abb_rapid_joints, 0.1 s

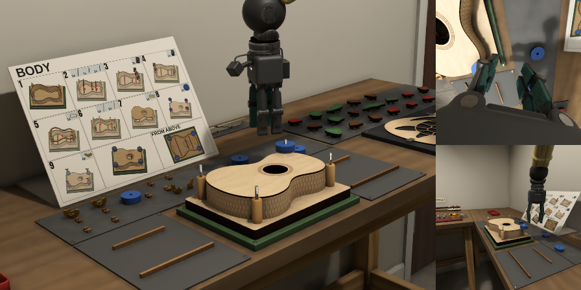R joints 137 30 22 116 -59 -43 0, 664 -236 1002, 0 0 -100, 74 -67 0, 47. Torso joints 711. Base. Camera -67 938 1437, 56 -76 -33, -82 -58 -4
MoveAbsJ [136.7,30.0,21.9,115.8,-59.5,-43.4,-0.5], vmax, fine, tool0;
g_MoveTo 47.3;
Set_torso [710.8];
Set_base [0.0,0.0,0.0];

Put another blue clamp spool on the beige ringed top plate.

MoveAbsJ [131.5,29.6,22.7,108.7,-58.4,-43.8,-5.0], vmax, fine, tool0;
Set_base [-0.1,0.0,0.0];
